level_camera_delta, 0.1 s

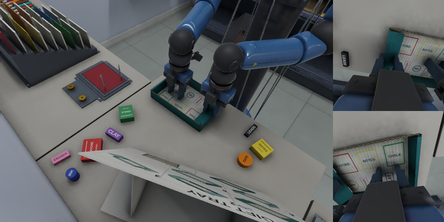R 59 570 526, 0 100 0, -74 0 67, 40. L 177 544 421, 2 100 -1, -75 2 66, 29. Base. Camera 1384, 3 79 61, 100 -4 0

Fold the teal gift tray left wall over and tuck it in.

R500506500500500500500 L500501499500500500499 B500500500
